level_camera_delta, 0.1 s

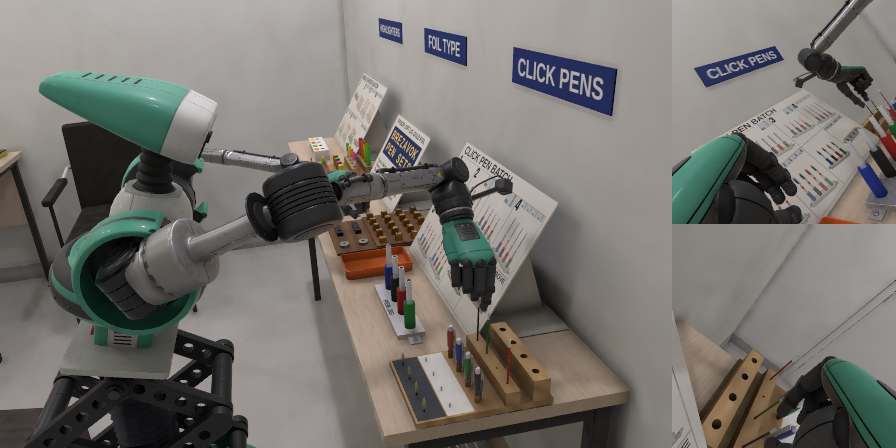R 204 522 841, 1 99 -11, 17 -11 -98, 11, tips 15 28 124, 15 65 126, 6 43 74, -10 40 66, -21 39 59. L 8 507 1245, 51 74 -44, -63 67 39, 8, tips 15 -35 125, 21 -58 125, 4 -59 126, -12 -59 122, -28 -61 110. Base. Camera 1446, -3 40 92, 100 8 0

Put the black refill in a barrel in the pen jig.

R500502500500500500494t500504500i500496500m500500499r500500500l500500500 L500500500t500500500i500501501m500500500r500500500l500500500 B500500500
